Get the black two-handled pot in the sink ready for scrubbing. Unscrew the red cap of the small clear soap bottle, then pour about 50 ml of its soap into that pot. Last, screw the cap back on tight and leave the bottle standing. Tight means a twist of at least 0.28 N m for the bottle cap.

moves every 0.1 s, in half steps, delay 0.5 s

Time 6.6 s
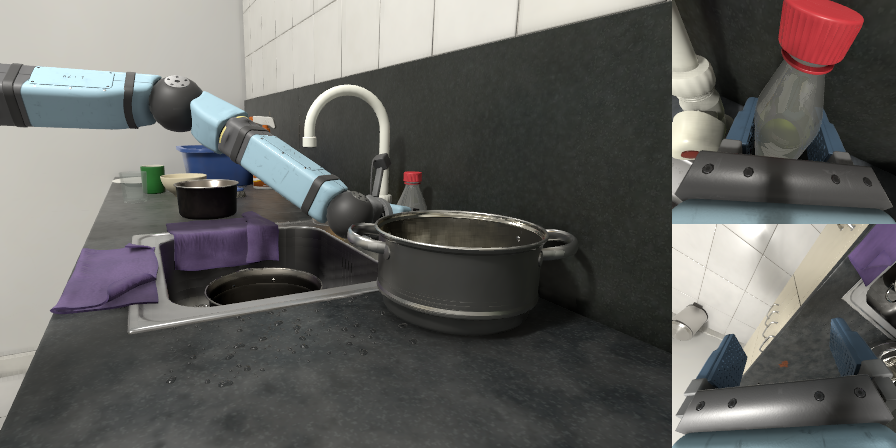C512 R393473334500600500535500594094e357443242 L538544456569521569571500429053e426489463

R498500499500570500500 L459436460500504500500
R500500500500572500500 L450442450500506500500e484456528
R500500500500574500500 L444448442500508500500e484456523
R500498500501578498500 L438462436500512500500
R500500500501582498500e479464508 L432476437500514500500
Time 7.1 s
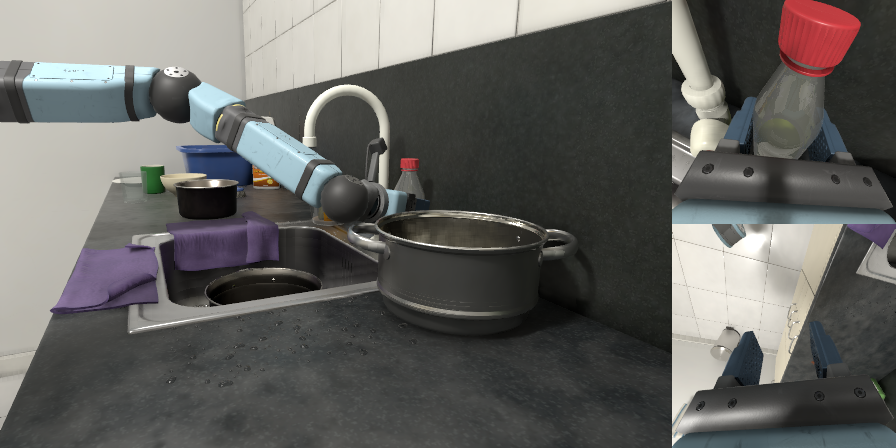C512 R393473334500600500576500565054e353436243 L535534452570521568570500428057e424482469

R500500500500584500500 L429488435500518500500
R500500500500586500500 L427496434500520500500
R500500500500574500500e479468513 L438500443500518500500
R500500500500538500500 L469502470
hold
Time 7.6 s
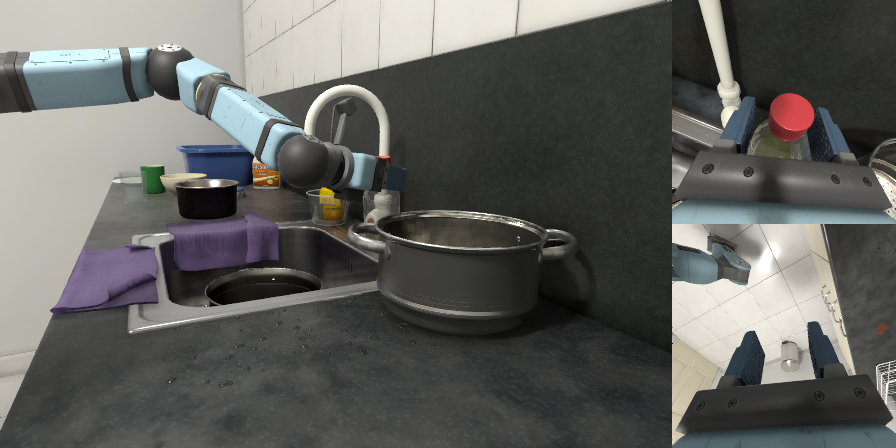C512 R393473334500600500600500506050e350430244 L521521439575521563564500424060e420473474

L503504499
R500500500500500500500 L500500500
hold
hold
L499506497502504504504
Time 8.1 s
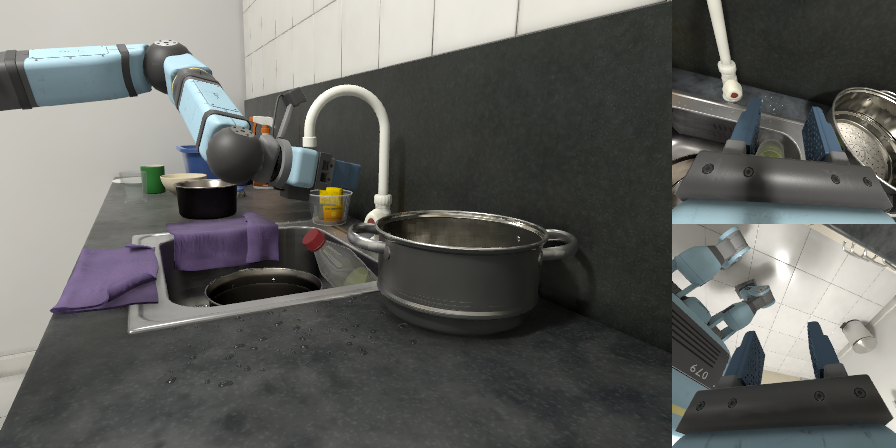C512 R393473334500600500582500443050e344422247 L505518424583521551552500415048e417471479

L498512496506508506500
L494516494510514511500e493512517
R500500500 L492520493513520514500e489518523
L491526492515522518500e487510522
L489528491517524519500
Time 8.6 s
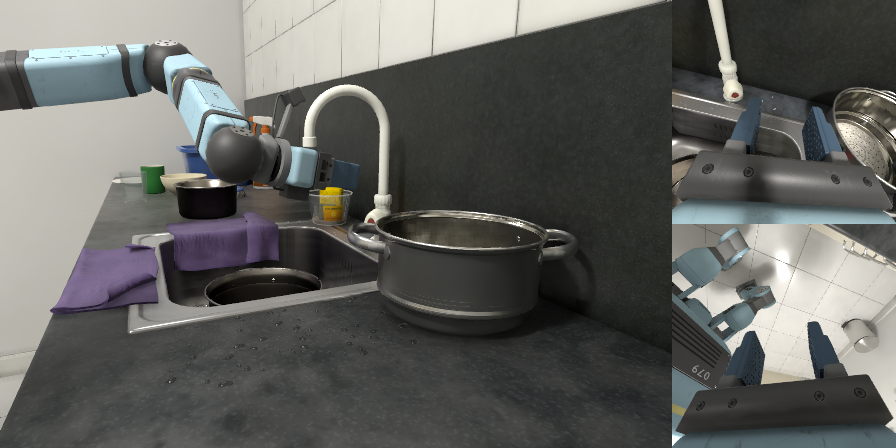C512 R393473334500600500582500443050e344422246 L505518424583521551552500415048e417471479

L488526488517524519500
L489528491514524520500e489508519
L488530493514524520500e487522527
L488530493517524519500
L489528491517524519500
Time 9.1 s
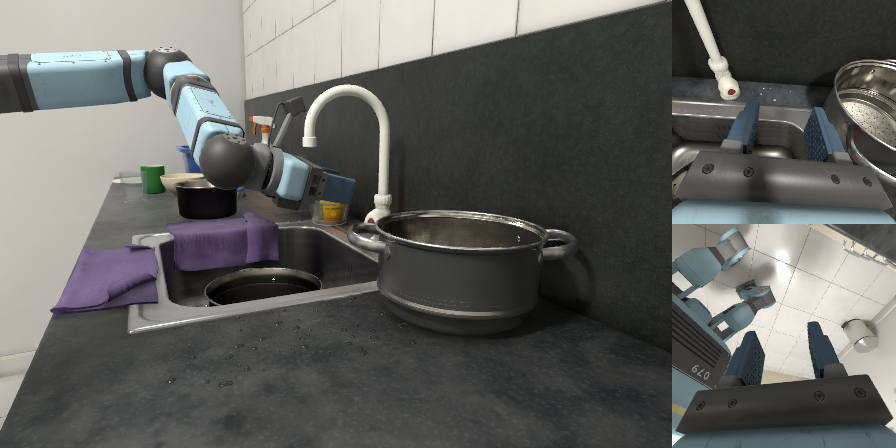C512 R393473334500600500582500443050e344422246 L503524423587526541539514409052e415473483

L488528488517524519500
L487526490515524518500
L486528492514524520500e490506513
L488528493516524521500e489512515
L488528493517524519500e491506511
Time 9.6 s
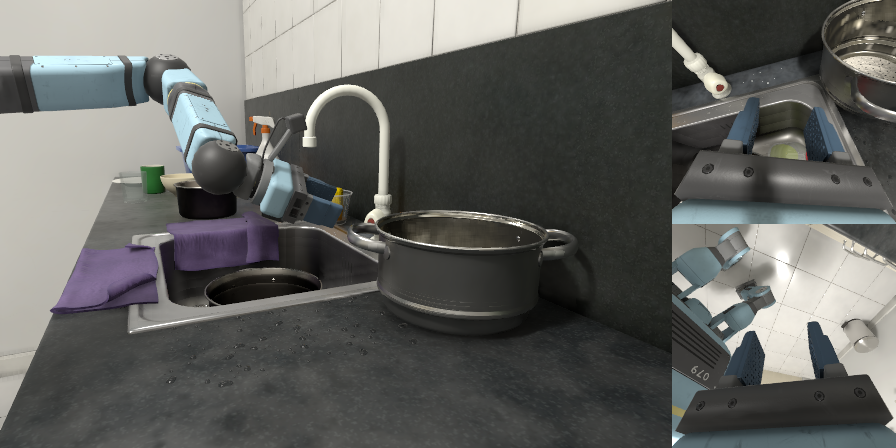C512 R393473334500600500582500443050e344421246 L499532420589539524510535407052e412476489

L487526490515524518500e496500507
L486526492515524518500
L485530494517524519500e499504502
L485532494516524521500e497510505
L488528493516524521500e500506500
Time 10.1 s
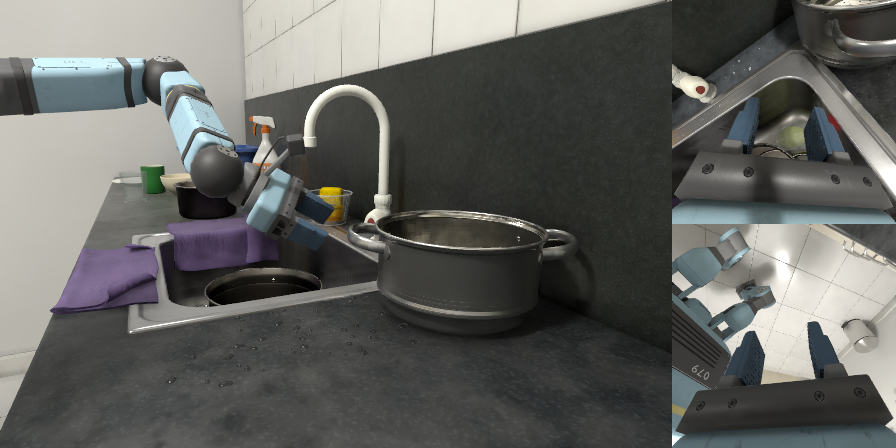C512 R393473334500600500582500443050e344422247 L496540417585552510481548414052e410477492

L486528492517524519500e503494495
L484528491515524518500
L486524492515524518500
L487524495515522518500
L489522496513518514500
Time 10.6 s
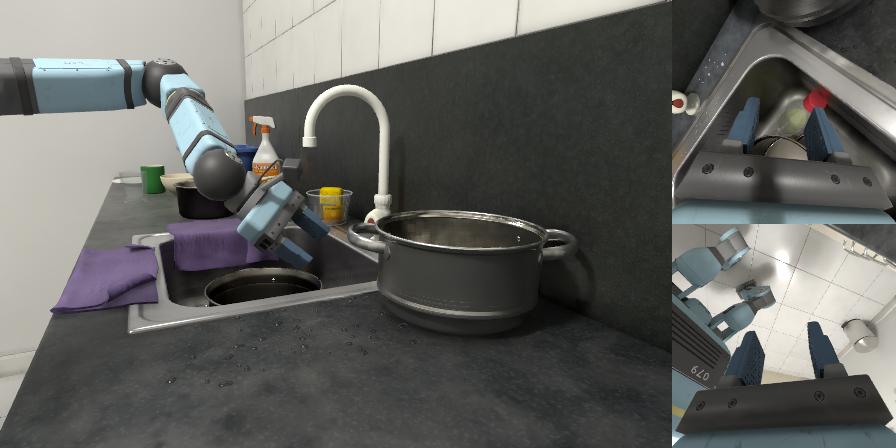C512 R393473334500600500582500443050e344421246 L492547415576565501456554428052e409477493

L492516498508512510500
L495508497505508507500
L498504499
hold
hold
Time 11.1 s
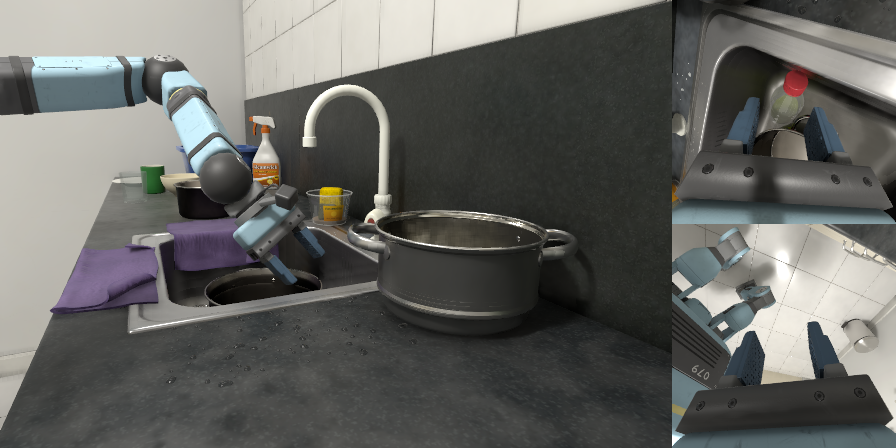C512 R393473334500600500582500443050e344422246 L489554413563577496432553449052e410475491

hold
L504508500500498500500
L511518502502496501500
L520530505501494503500
L527540505501492503500
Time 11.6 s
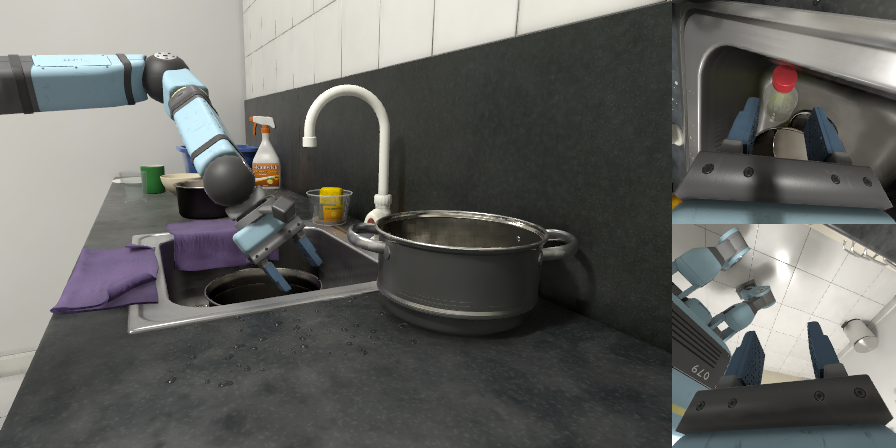C512 R393473334500600500582500443050e344422246 L487557413558581496426551456052e411475490

L527540502501494503500
L524534498501496503500
L523528497
L521526496
L518522497
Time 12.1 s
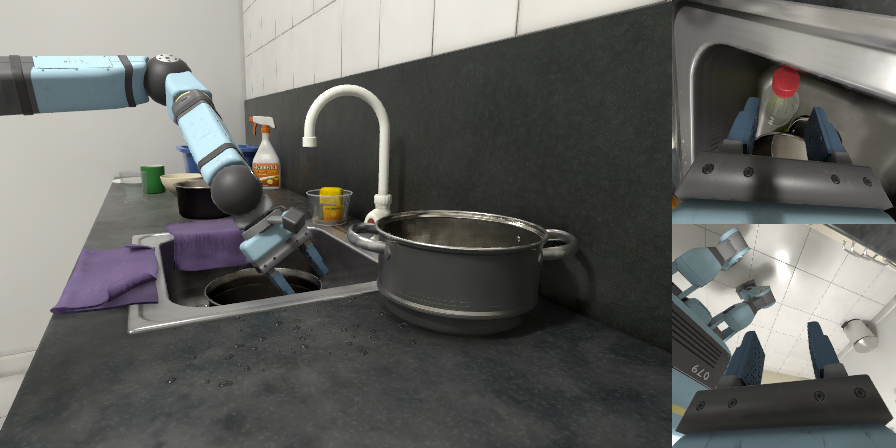C512 R393473334500600500582500443050e344422246 L492563414557582499427550453052e414477486

L516520496
L514514496
L507508500
hold
hold
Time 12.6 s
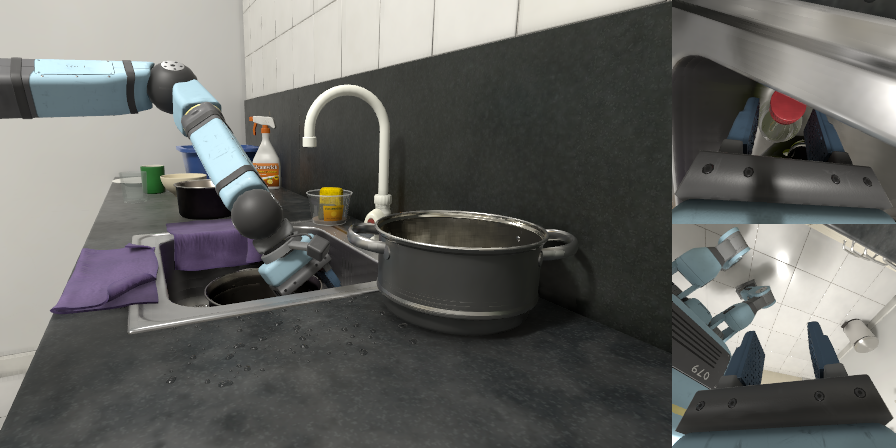C512 R393473334500600500582500443050e344422246 L497571413556583500427549452052e418480481

L501500498500500500494
hold
hold
L497500501500500500494
hold
hold
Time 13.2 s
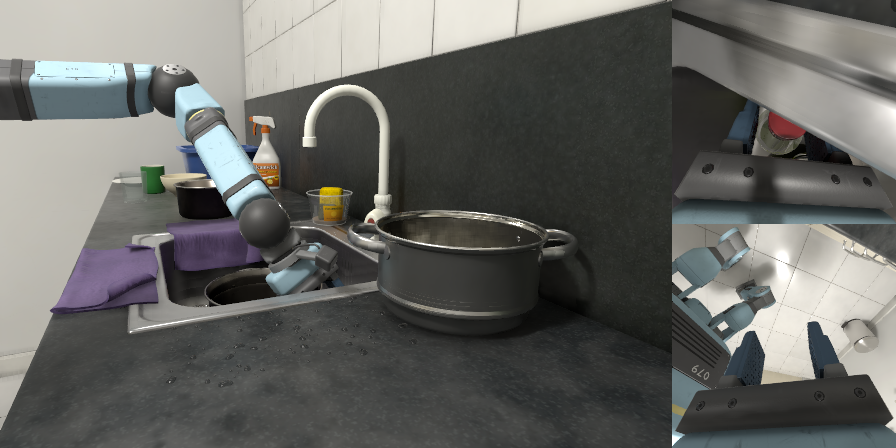C512 R393473334500600500582500443050e344422246 L500573412556583500427550452052e419482478

L502502501500500500494
hold
hold
L500500500500500500494
hold
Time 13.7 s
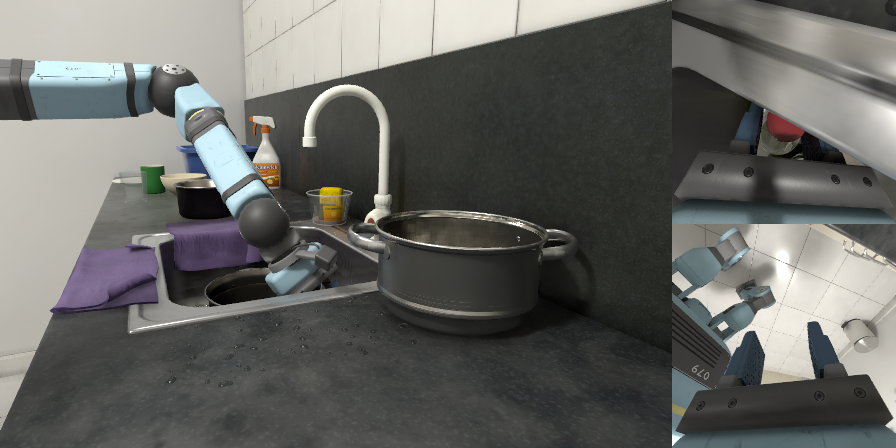C512 R393473334500600500582500443050e344422246 L499573412556583500427550452042e419482478

L500500500500500500504
hold
hold
L501494503498500496500
L501484505493500491500
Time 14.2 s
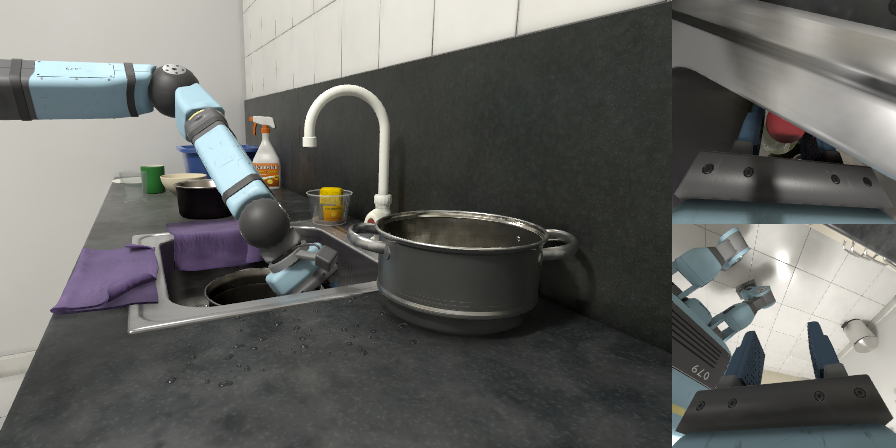C512 R393473334500600500582500443050e344422246 L500573412556583500427549452039e419482478

L505466512486500487500
L504452516482500483504
L504438516481496482500e467488548
L506426513479492485500
L508418507477490489504
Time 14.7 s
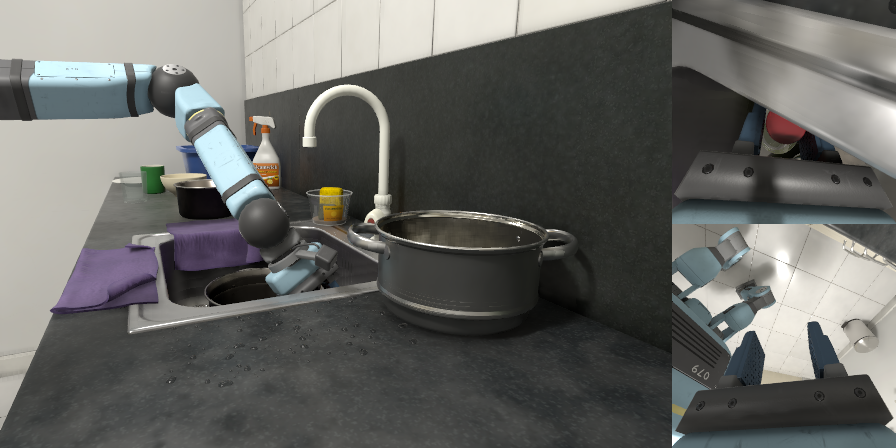C512 R393473334500600500582500443050e344422246 L500573413558582499428550451038e418482480

L506414506476486490500
L496418502476482493500
L485424498477480496500
L476428498476476498500
L471430494475474499500
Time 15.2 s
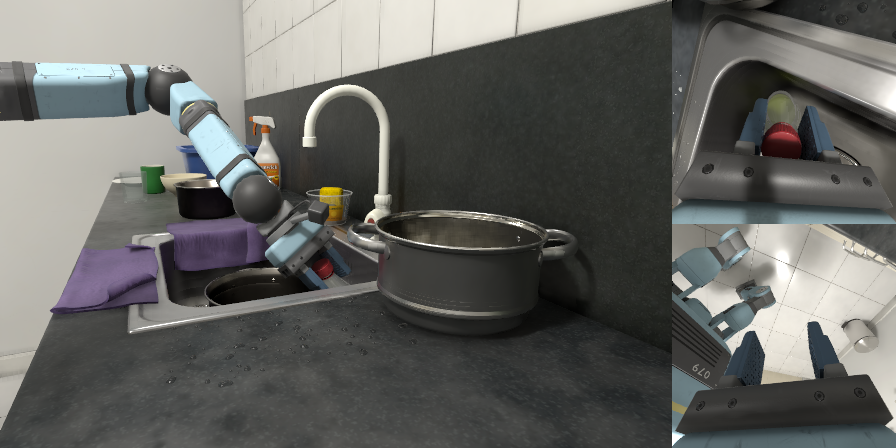C512 R393473334500600500582500443050e344423247 L501559416568572489437550441037e412480490

L469434493475472499500e482486519
L469434493475472499500
L468438488477476500500
L464448479479478500500
L459460460482482499500
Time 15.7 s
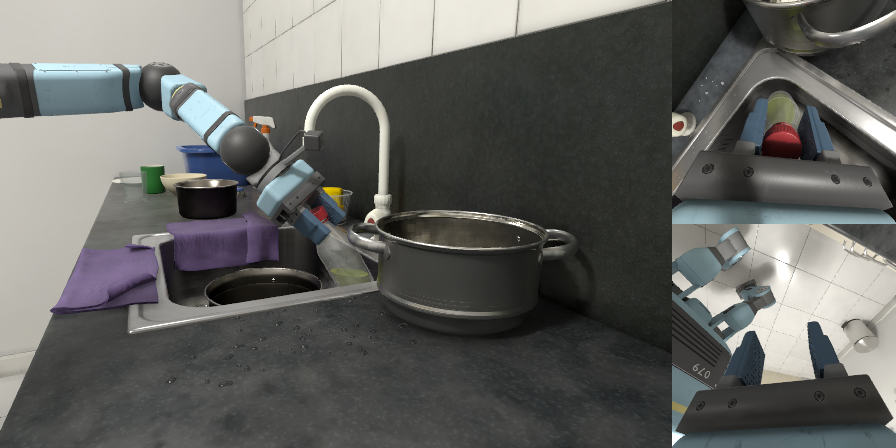C512 R393473334500600500582500443050e344422247 L498537417575565485452537421036e404478499

L455476439488488497500
L451486425492492498504
L448490419492494498500e536488458
L446494418492494498500e539482449
L448494419492494498500
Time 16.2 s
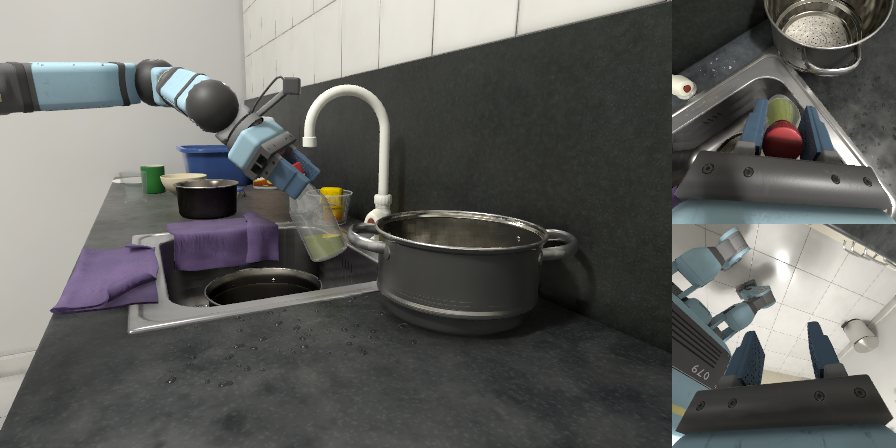C512 R393473334500600500582500443050e344422246 L488518412578562490475515404036e401475501

L449492417492494498504
L449492417493494496500
L450494420493494496500
L451496421494494499500
L458506422496496500500e538494420
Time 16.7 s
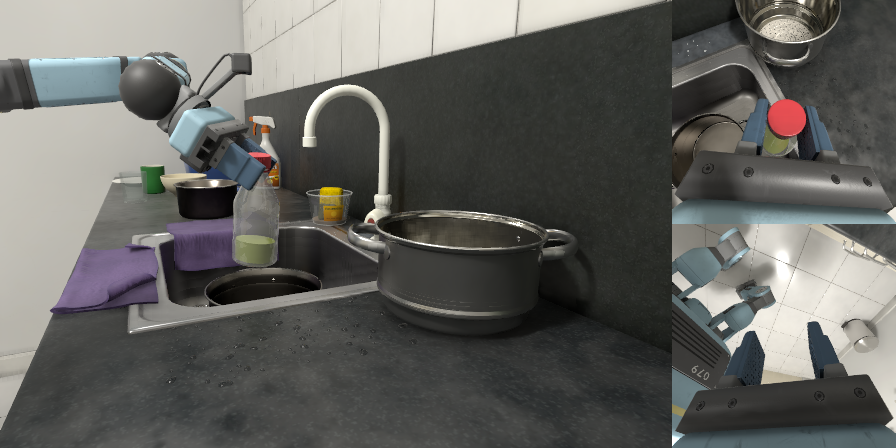C512 R393473334500600500582500443050e344422246 L474515391580559491483507402035e411472489

L466518427497498498500e532494421
L479524437e526504427
L488526449
L492520465
L493514480
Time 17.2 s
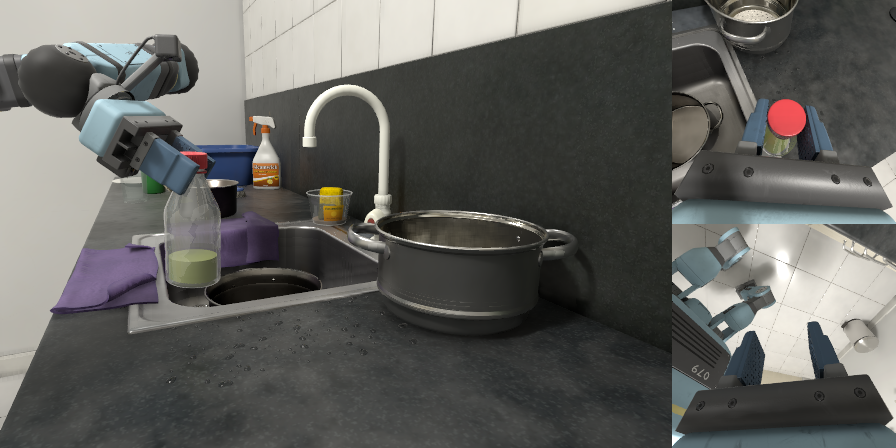C512 R393473334500600500582500443050e344422246 L461513371582557492489502401034e420471473

L496506491
hold
hold
L502508501
L500518500
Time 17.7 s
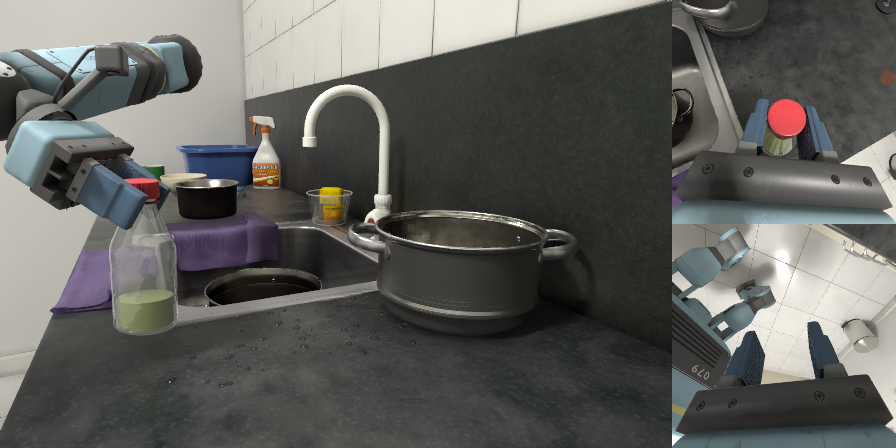C512 R393473334500600500582500443050e344422246 L455520355583556492490500401034e427472455

L500524500
L500526500
L500520500
L500512500500500500540
L500504500500500500540
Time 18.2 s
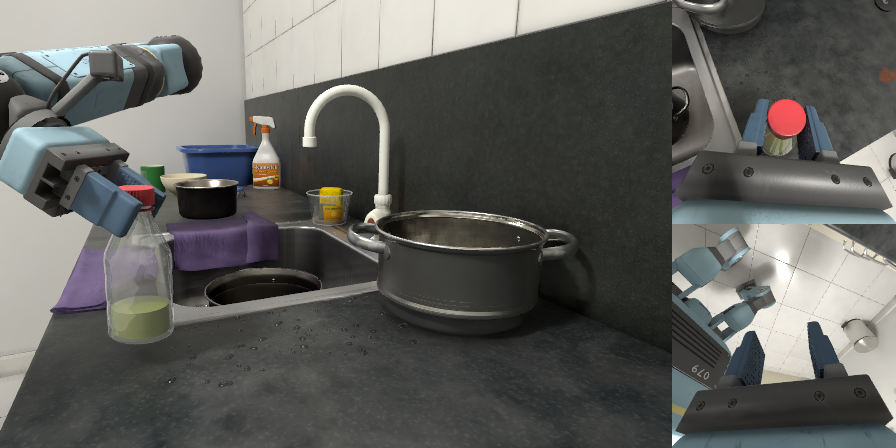C512 R393473334500600500582500443050e344422246 L455521354583556492490500401034e428473455

L500502500500500500540
L500500500500500500527
hold
hold
hold
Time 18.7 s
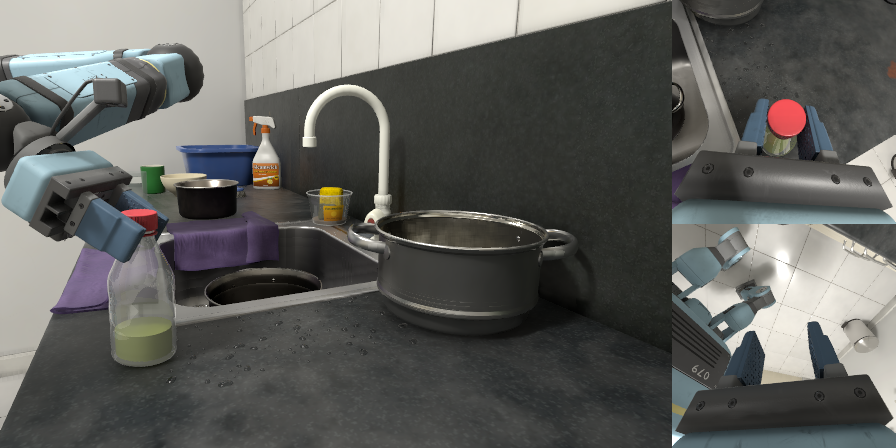C512 R393473334500600500582500443050e344422246 L455527354583556492490500401047e428476454

hold
hold
hold
hold
hold
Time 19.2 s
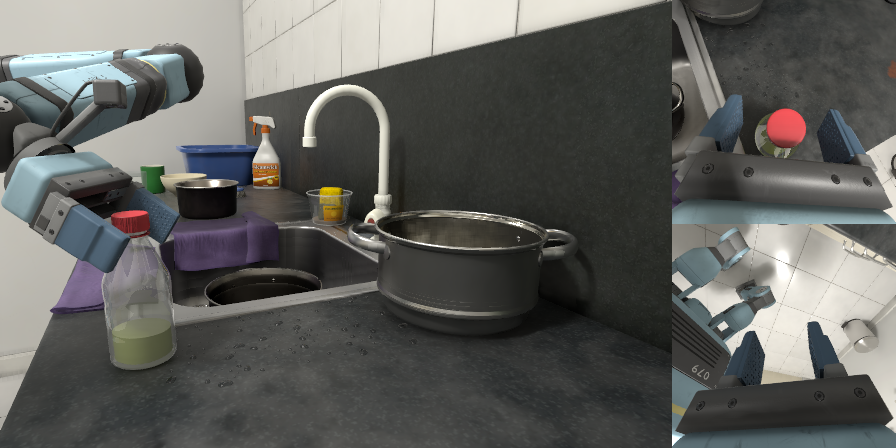C512 R393473334500600500582500443050e344422246 L455527354583556492490500401085e428476454

hold
R500500500500532500500 L497510501499498495500
R500500500500564500500 L496522500499498486500
R500500500500578500500e477464519 L496534500499500478500
R500500500500588500500 L496540500497502473500
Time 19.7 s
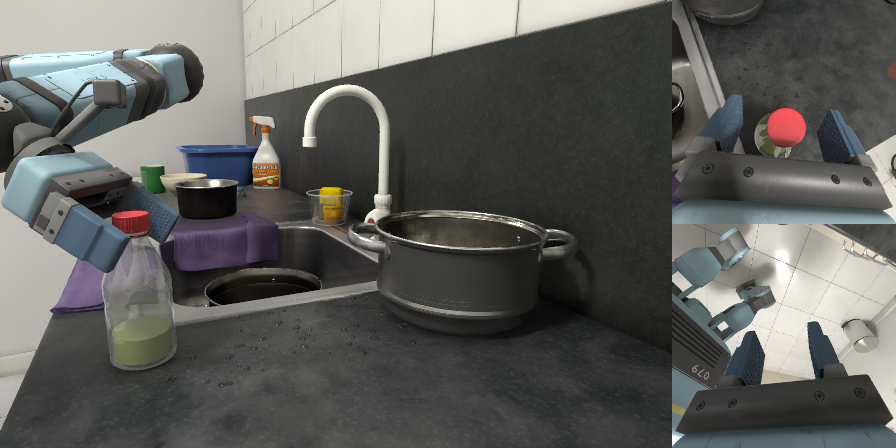C512 R393473334500600500582500443050e344422246 L455527354583556492490500401085e428476454

R500500500500594500500 L496542500497500473500
R500500500500598500500e468456530 L498542499496500475500
R500500500500596500500 L503540499497500477500
R499498502500592500500 L504536500499500478500
R500500500500584500500e469464533 L504526500498500483500
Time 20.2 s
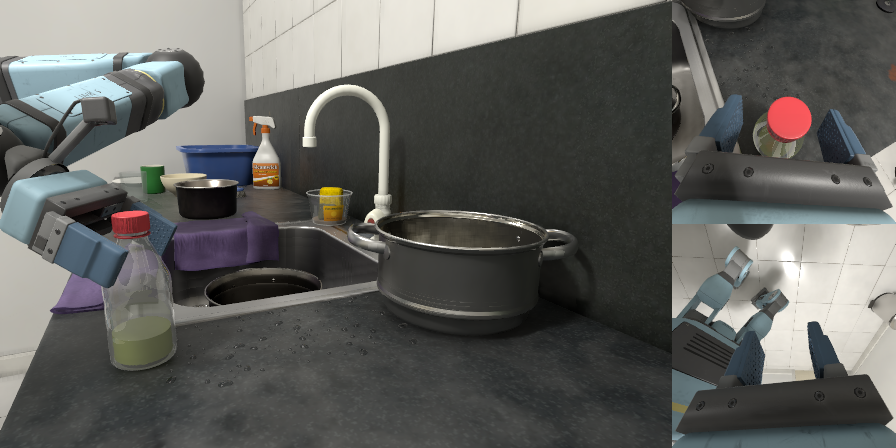C512 R393473334500600500554500416050e341417249 L454531354588547492491500400085e429479452

R501500498500570500500 L503516499499500490500
R500500500500542500500 L501506498
L500502500
hold
L500500500500500500464
